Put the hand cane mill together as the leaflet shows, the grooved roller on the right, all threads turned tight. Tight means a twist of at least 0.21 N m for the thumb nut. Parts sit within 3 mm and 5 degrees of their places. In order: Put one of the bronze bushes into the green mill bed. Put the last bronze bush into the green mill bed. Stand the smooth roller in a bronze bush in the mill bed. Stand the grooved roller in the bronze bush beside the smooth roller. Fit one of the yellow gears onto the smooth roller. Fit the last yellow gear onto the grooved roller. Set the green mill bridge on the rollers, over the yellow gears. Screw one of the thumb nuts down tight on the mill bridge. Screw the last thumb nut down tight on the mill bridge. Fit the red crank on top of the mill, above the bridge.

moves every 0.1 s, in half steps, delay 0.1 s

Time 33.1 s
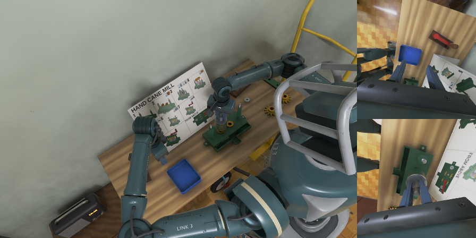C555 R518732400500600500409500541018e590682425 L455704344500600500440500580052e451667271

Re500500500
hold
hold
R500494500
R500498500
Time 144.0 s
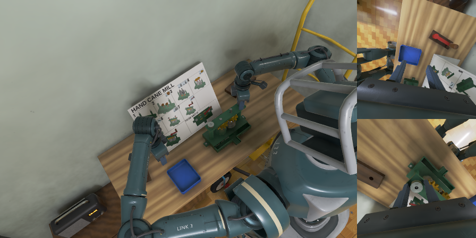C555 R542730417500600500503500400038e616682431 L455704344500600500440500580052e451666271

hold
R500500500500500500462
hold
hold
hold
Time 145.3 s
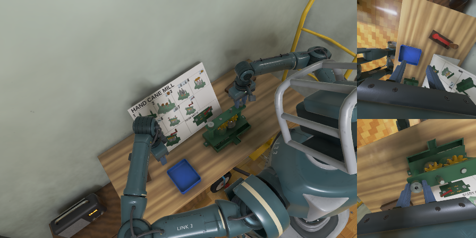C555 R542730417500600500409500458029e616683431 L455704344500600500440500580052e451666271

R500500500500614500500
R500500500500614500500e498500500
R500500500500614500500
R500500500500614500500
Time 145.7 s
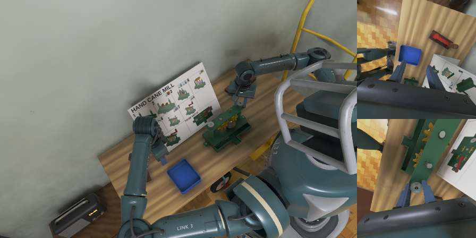C555 R542730417500600500408500538029e616684431 L455704344500600500440500580052e451666271

R500500500500614500500
R500500500500614500500e498500500
R500500500500614500500
R500500500500614500500
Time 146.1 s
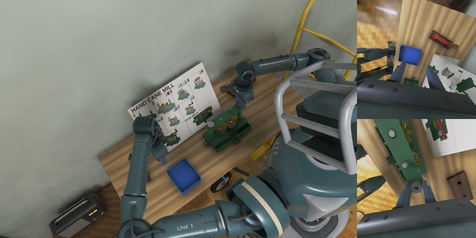C555 R542730417500600500466500594029e616685431 L455704344500600500440500580052e451666271

R500500500500614500500
R500500500500614500500
R500500500500614500500e498498500
R500500500500614500500
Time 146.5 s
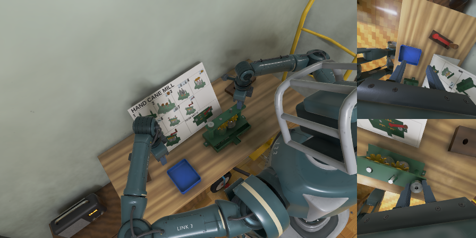C555 R542730417500600500547500588029e615686431 L455704344500600500440500580052e451666271

R500500500500614500500
R500500500500614500500
R500500500500614500500
R500500500500614500500
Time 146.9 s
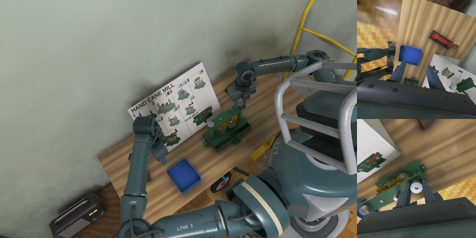C555 R542730417500600500597500525029e615687430 L455704344500600500440500580052e451666271

R500500500500612500500e500500500
R500500500500612500500
R500500500500614500500
R500500500500614498500
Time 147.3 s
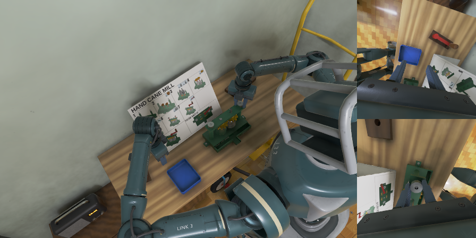C555 R542730417500600500584500445029e615688430 L455704344500600500440500580052e451666271

R500500500500590500500
R500500500500546500500
hold
hold
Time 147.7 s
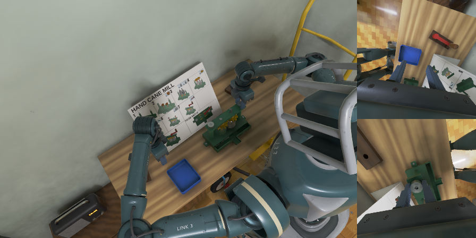C555 R542730417500600500546500411029e615689430 L455704344500600500440500580052e451666271

R500500500500500500510
R500500500500500500509
hold
hold
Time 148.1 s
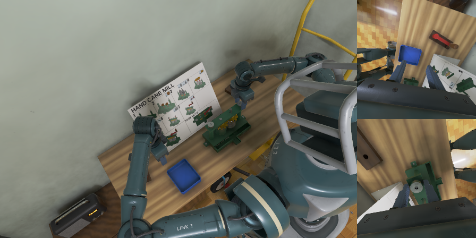C555 R542730417500600500546500411038e615689430 L455704344500600500440500580052e451666271

R500500500500492500500
R500500500500454500500
R500500500500412500500e500488502
R500500500500392500500
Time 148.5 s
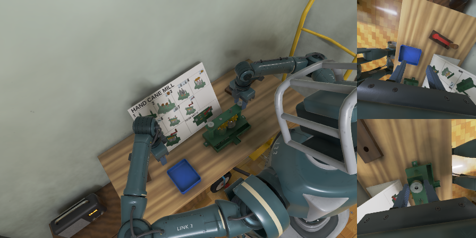C555 R542730417500600500565500424038e615689430 L455704344500600500440500580052e451666271

R500500500500388500500
R500500500500386500500
R500500500500386500500
R500500500500386498500
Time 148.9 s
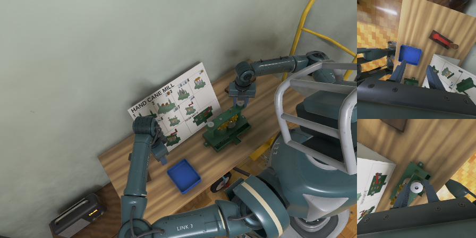C555 R542730417500600500600500496038e615688430 L455704344500600500440500580052e451666271

R500500500500386498500e502486502
R500500500500386500500
R500498500500386500500
R500500498498386500500
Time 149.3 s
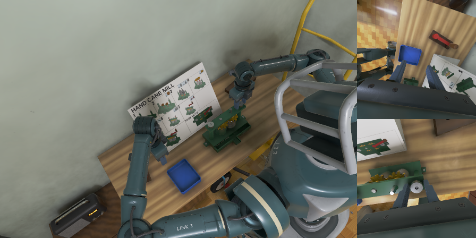C555 R542730417500600500570500571038e615686431 L455704344500600500440500580052e451666271

R500500500498386500500
R500500500500386500500
R500500500500386500500
R500500500500388500500e502488502
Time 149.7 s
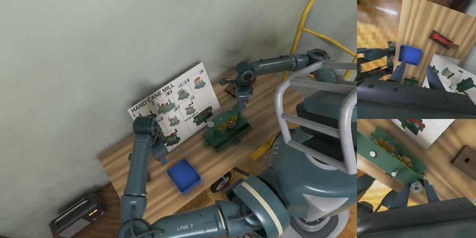C555 R542730417500600500495500600038e615686431 L455704344500600500440500580052e451666271

R500500500500388500500
R500500500500386500500
R500500500500386500500
R500500500500386500500
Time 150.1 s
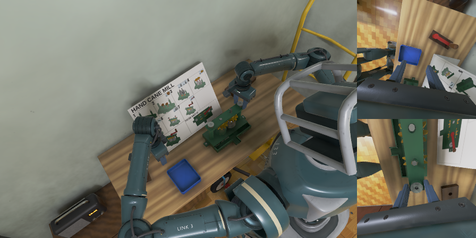C555 R542730417500600500423500563038e615684431 L455704344500600500440500580052e451666271

R500500500500386500500
R500500500500386500500e500492500
R500500500500386500500
R500500500500386500500
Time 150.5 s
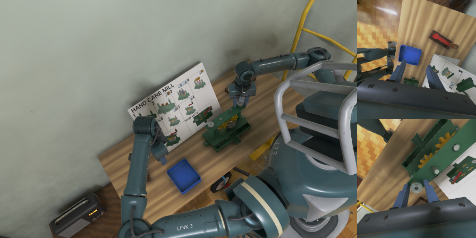C555 R542730417500600500401500485038e615684431 L455704344500600500440500580052e451666271

R500502500500388500500
R500500500500388500500
R500500500500386500500e498494500
R500500500500386500500
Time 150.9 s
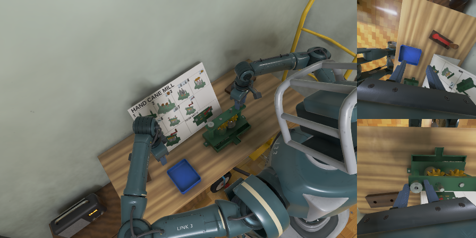C555 R542730417500600500444500417038e616683431 L455704344500600500440500580052e451666271

R500500500500394500500
R500500500500432500500
hold
hold
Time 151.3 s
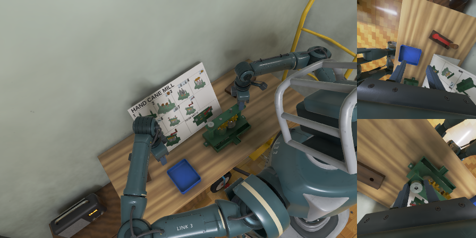C555 R542730417500600500502500400038e616682431 L455704344500600500440500580052e451665271

hold
R500500500500500500462
hold
hold
hold
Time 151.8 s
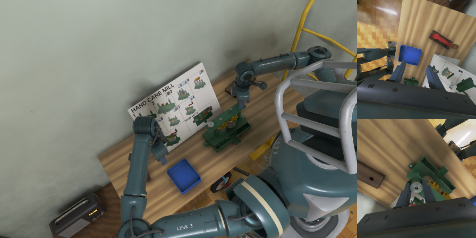C555 R542730417500600500502500400029e616682431 L455704344500600500440500580052e451665271

R500500500500526500500
R500500500500570500500e498498500
R500498500500600500500
R500498500500612500500
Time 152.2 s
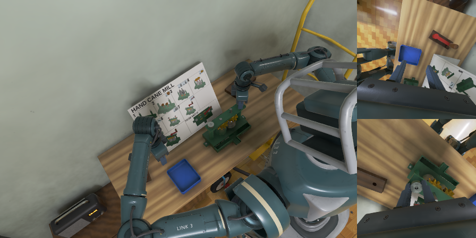C555 R542730417500600500479500402027e616682431 L455704344500600500440500580052e451665271

R500498500500614500500
R500498500500614500500e498500500
R500498500500614500500
R500498500502614500500
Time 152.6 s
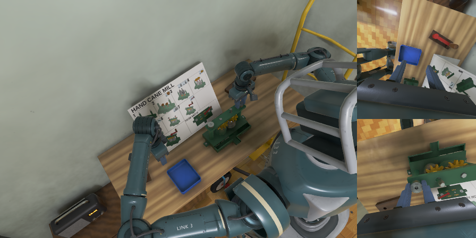C555 R542730417500600500420500440027e615683431 L455704344500600500440500580052e451665271

R500500500502614500500e498502500
R500500500500614500500
R500500500500614500500
R500500500500614500500e500500500
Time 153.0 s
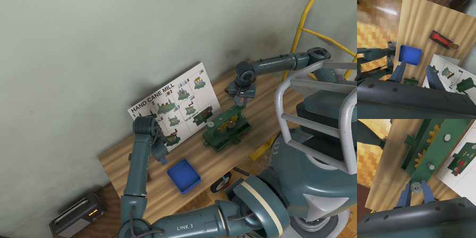C555 R542730417500600500404500529027e616684431 L455704344500600500440500580052e451666271

R500500500500614500500
R500498500500614500500
R500498500500614500500
R500498500502614500500
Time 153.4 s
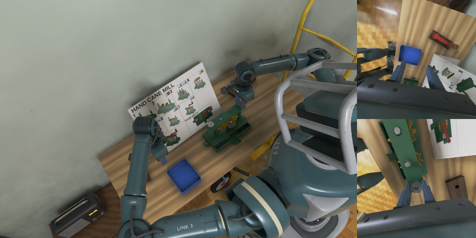C555 R542730417500600500457500590027e616685431 L455704344500600500440500580052e451666271

R500498500502614500500e498500500
R500500500500614500500
R500500500500614500500
R500500500500614500500
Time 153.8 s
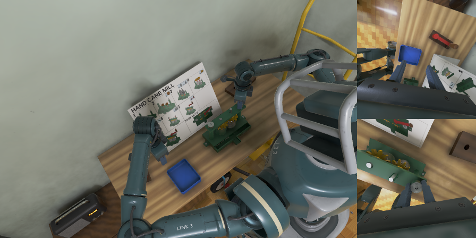C555 R542730417500600500538500593027e615686431 L455704344500600500440500580052e451666271

R500500500500614500500e498500500
R500500500502614500500
R500500500502614500500
R500500500500614500500
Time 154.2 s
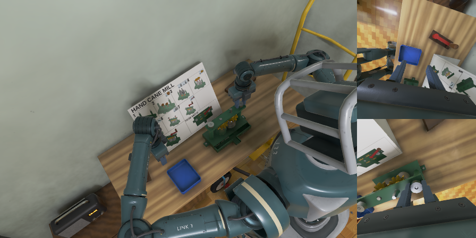C555 R542730417500600500594500534027e615687431 L455704344500600500440500580052e451666271

R500500500500614500500
R500500500500614500500e500500500
R500500500500614500500
R500500500500614500500
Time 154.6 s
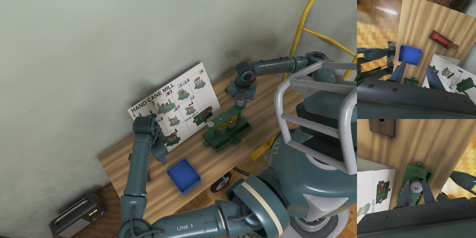C555 R542730417500600500588500453027e615688430 L455704344500600500440500580052e451666271

R500500500500588500500
R500498500500544500500
hold
hold
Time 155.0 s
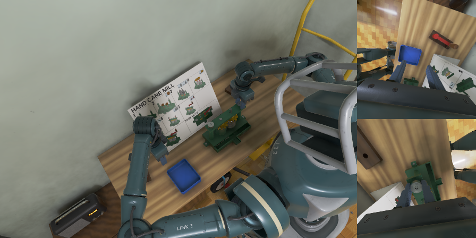C555 R542730417500600500546500411027e615689430 L455704344500600500440500580052e451666271

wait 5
R500496500500500500511
hold
hold
hold
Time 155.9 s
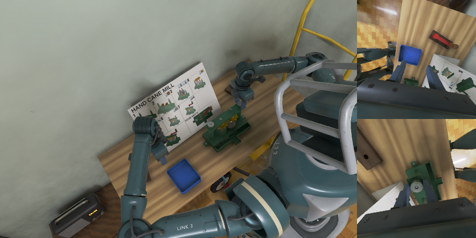C555 R542730417500600500546500411038e615689430 L455704344500600500440500580052e451666271

R500502500500476500500
R500502500500432500500
R500500500500398500500
R500500500500388500500e500486502
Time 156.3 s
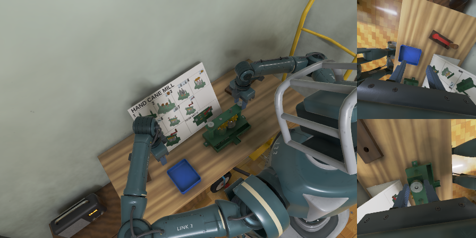C555 R542730417500600500564500423038e615689430 L455704344500600500440500580052e451666271

R500500500500388500500
R500500500500386500500
R500500500500386500500
R500500500500386500500
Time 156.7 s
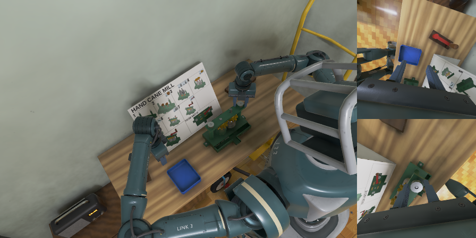C555 R542730417500600500600500495038e615687430 L455704344500600500440500580052e451666271

R500500500500386500500
R500500500500386498500
R500500500500386498500e502486502
R500500500500386500500
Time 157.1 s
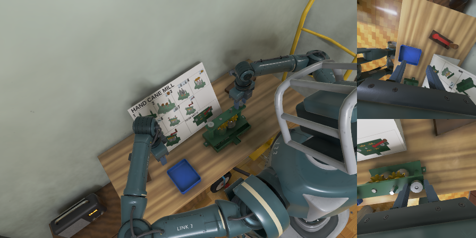C555 R542730417500600500571500571038e615687430 L455704344500600500440500580052e451666271

R500498500500388500500
R500500500500388500500
R500500500500386500500
R500500500500386500500
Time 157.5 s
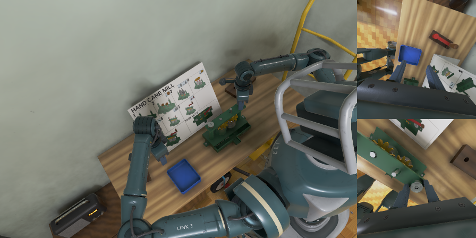C555 R542730417500600500496500600038e615685431 L455704344500600500440500580052e451666271

R500500500500386500500
R500500500500386500500
R500500500500386498500e502488502
R500500500500386498500
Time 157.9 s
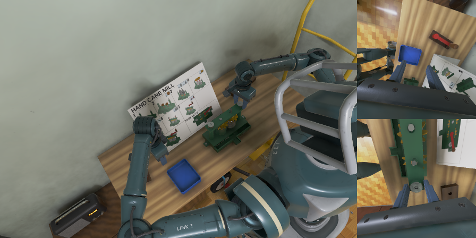C555 R542730417500600500423500564038e616685431 L455704344500600500440500580052e451666271

R500500500500386500500
R500500500498386500500
R500500500500386500500
R500500500500386500500
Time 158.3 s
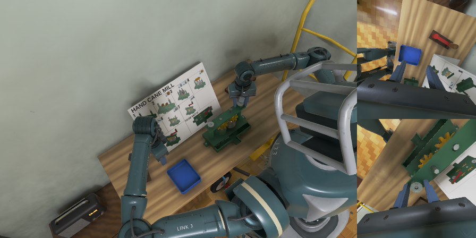C555 R542730417500600500401500486038e616683431 L455704344500600500440500580052e451666271

R500500500500386500500e500492500
R500500500500388500500
R500500500500388500500
R500500500500386500500
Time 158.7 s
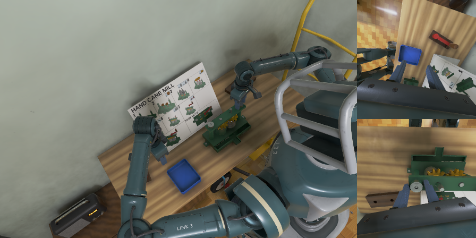C555 R542730417500600500444500417038e616682431 L455704344500600500440500580052e451666271

R500500500500410500500
R500500500500456500500
R500500500500488500500
hold
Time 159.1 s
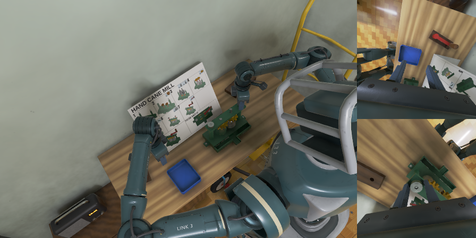C555 R542730417500600500501500400038e616682431 L455704344500600500440500580052e451666271

hold
hold
hold
R500502500
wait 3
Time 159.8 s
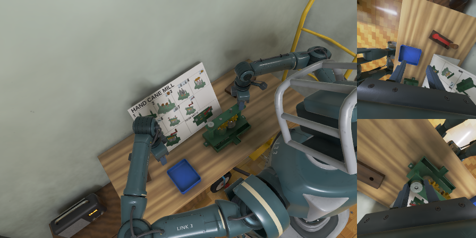C555 R542730417500600500502500400038e616683431 L455704344500600500440500580052e451666271

R500500500500500500462
hold
hold
hold
R500500500500524500500
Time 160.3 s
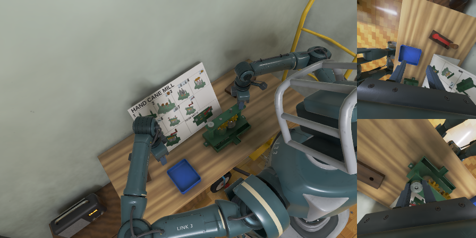C555 R542730417500600500502500400029e616683431 L455704344500600500440500580052e451666271

R500500500500568500500e498498500
R500500500500602500500
R500500500500612500500
R500500500500614500500e498502500
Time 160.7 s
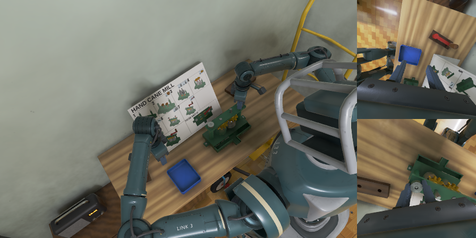C555 R542730417500600500460500408029e616683431 L455704344500600500440500580052e451666271

R500500500500614500500
R500500500500614500500
R500500500500614500500
R500500500502614500500e500500500
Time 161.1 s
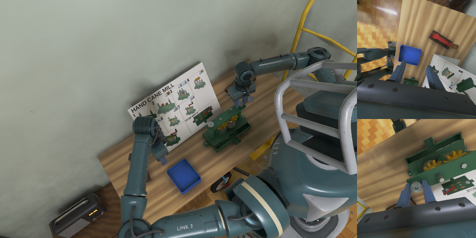C555 R542730417500600500405500468029e615684431 L455704344500600500440500580052e451666271

R498500500502614500500
R498500500500614500500
R498500500500614500500
R498500500500614500500e500500500
